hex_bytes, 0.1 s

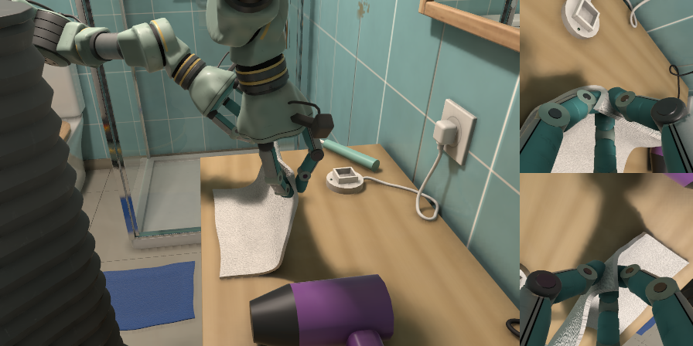R 38 309 486, 23 97 3, -97 23 -11, 1, tips 0 -9 147, 3 7 147, -7 7 148. L 2 317 679, 77 60 -21, 58 -80 -15, 0, tips 0 8 147, 2 -3 146, -7 -6 147. Camera 1288, -1 51 86, 100 2 0

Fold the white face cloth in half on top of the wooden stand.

7FD8057FF80C8067FAA25800800800800800800800800800806802800800800800A30800800800800800800800800800
